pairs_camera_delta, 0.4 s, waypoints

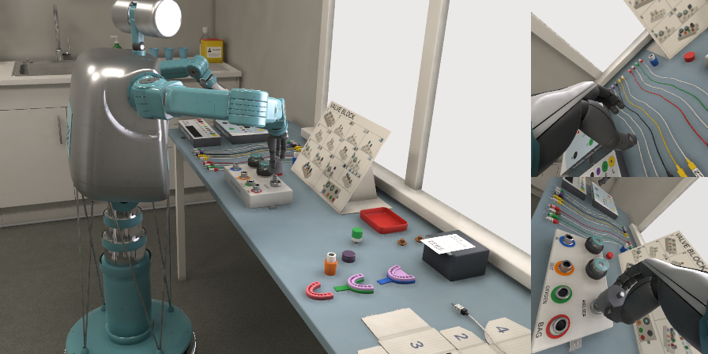R 35 -49 1753, -4 94 35, 32 -32 89, 38, tips 16 20 124, 24 73 126, 6 72 125. L -162 -242 2147, -3 93 36, -93 10 -35, 54, tips 15 -12 124, 24 -81 125, 6 -81 125. Base. Camera 716, 3 -93 -36

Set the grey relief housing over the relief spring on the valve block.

R: position x=+0 y=-1 z=+0 rotation rx=+1.6 ry=-32.8 rz=-12.9 grip=-14 thumb thumb_x=+1 thumb_y=+23 thumb_z=-6 index index_x=-1 index_y=-13 index_z=-4 middle middle_x=+0 middle_y=-11 middle_z=-4 | L: position x=+0 y=-1 z=+0 rotation rx=+0.1 ry=+0.1 rz=-0.4 grip=+1 thumb thumb_x=+0 thumb_y=+0 thumb_z=+0 index index_x=+0 index_y=+1 index_z=+0 middle middle_x=+0 middle_y=+0 middle_z=+0 | base forward=+0 left=+0 turn_left=+0.0
